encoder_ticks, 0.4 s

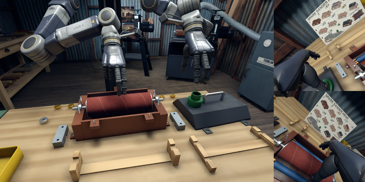R joints 17 53 -79 106 19 -98 68, 453 -1 162, 1 -2 -100, 100 4 0, 96, tips 15 -12 123, 24 106 124, 6 106 126, -10 40 70, -22 39 61. L joints 63 65 -79 109 45 -79 39, 508 248 209, 0 0 -100, -100 1 0, 96, tips 15 9 124, 24 -101 126, 6 -102 125, -10 -40 66, -21 -39 59. Torso joints 678. Base. Camera 936 -27 397, -86 16 -48, 19 98 0
2237,2653,1151,3250,2260,934,2825,96,15,-12,123,24,106,124,6,106,126,-10,40,70,-22,39,61,2763,2789,1151,3287,2565,1155,2487,96,15,9,124,24,-101,126,6,-102,125,-10,-40,66,-21,-39,59,678,0,0,2048

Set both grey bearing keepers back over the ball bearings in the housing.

2383,2642,1129,3294,2282,983,2743,95,15,-9,123,24,103,125,6,103,126,-10,40,66,-21,39,60,2746,2761,1121,3281,2519,1170,2509,95,15,9,123,24,-103,126,6,-103,125,-10,-40,65,-21,-39,59,679,0,0,2048
